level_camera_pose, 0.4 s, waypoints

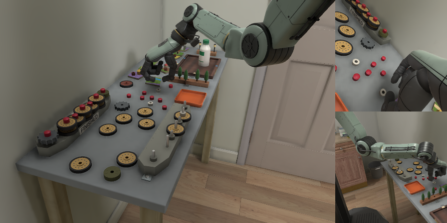R -20 420 931, 0 100 0, -100 0 -4, 11, tips 22 35 129, 23 78 130, 8 52 89, -14 49 80. Base. Camera 1198, 2 51 86, 100 -3 0
R495605483500600500400500496011t500500500i500500500m500500500r500500500 B500500500

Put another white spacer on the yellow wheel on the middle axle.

R495614483500600500400500496010t500501500i500498500
